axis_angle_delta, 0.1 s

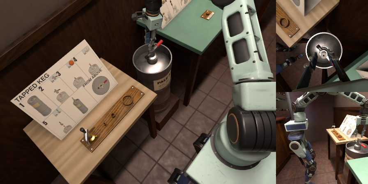R 605 -261 146, 7 15 -99, 91 -42 0, 40. Base. Camera 103 259 894, 41 -30 -86, -74 -66 -12

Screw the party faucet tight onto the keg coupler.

position: -0.6 3.5 1.9; rotation: -0.14 -0.06 0.99 2.3; gripper: 5.5
base: 0.0 0.0 0.0
